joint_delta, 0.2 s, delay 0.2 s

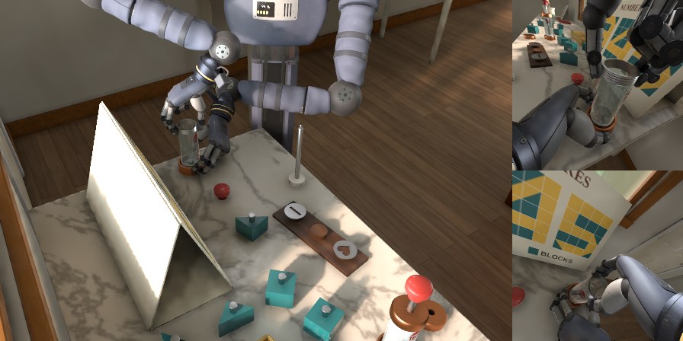R joints 103 33 -115 119 78 -104 160, 447 -203 129, 0 0 -100, 24 -97 0, 43, tips 12 17 124, 24 74 126, 6 76 126, -11 43 56, -22 42 51. L joints 42 -2 -92 94 -17 -84 142, 444 -198 19, 39 -63 -67, -87 -49 -5, 59, tips 14 -10 124, 24 -84 125, 6 -83 125, -10 -43 56, -22 -42 51. Torso joints 738. Base. Camera 1362 24 787, -76 -5 -65, -6 100 0

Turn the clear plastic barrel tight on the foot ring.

R499500501497504499505508t500495500i500505500m500505500r500500500l501500500 L498496500496495493504509t500505500i500495500m500495500r500500500l500500500 B500500500
